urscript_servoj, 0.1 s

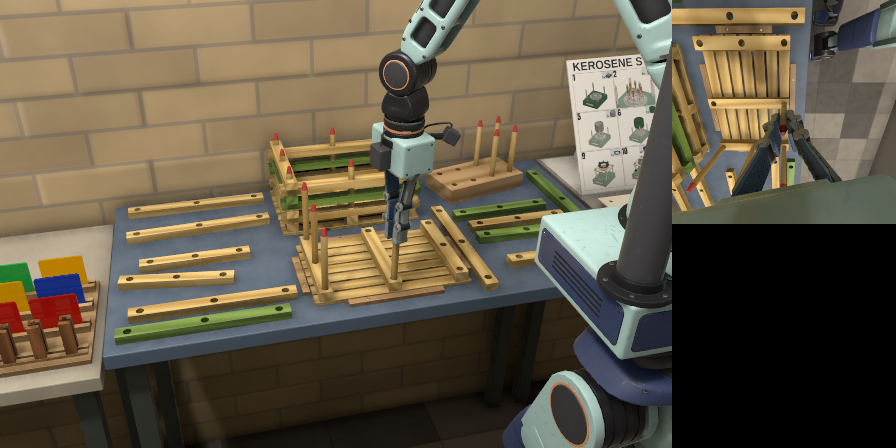R joints -59 28 -10 122 10 29 115, 295 311 130, 2 2 -100, -96 -26 -2, 11. Torso joints 399. Base. Camera -641 627 726, 84 -19 -51, -22 -97 -1
servoj([-1.0216, 0.4905, -0.1813, 2.1361, 0.1775, 0.5016, 2.0106])
rq_move(236)
set_torso([0.399])
set_base([0.000, 0.000, 0.0000])

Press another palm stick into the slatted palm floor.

servoj([-1.0172, 0.5202, -0.1733, 2.1416, 0.1854, 0.4610, 2.0053])
rq_move(255)
